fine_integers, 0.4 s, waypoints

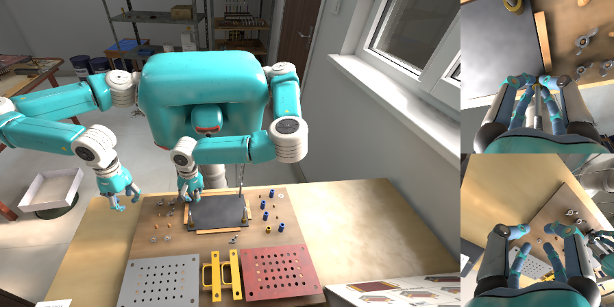R 353 -259 141, 0 0 -100, 11 99 0, 35, tips 0 -24 123, 24 0 123, 0 24 123, -24 0 123. L 294 -71 43, 0 0 -100, 50 -87 1, 11, tips 0 13 123, 12 0 123, 0 -12 123, -12 0 122. Base. Camera 767 -1 671, -73 10 -67, 12 99 1
35304,-25940,14063,1799,31329,17,3463,0,-2449,12307,2356,0,12316,0,2353,12297,-2372,0,12316,29387,-7141,4320,30296,8118,19,1116,0,1291,12258,1224,0,12283,0,-1165,12260,-1224,0,12239,0,0,0

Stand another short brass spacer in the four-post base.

43649,-21692,11570,11216,29318,6,5967,0,-3666,12298,3632,0,12314,0,3631,12294,-3650,0,12313,29423,-7159,6915,30325,8124,59,2091,0,1900,12241,1847,0,12281,0,-1785,12265,-1836,0,12238,3,-2,2
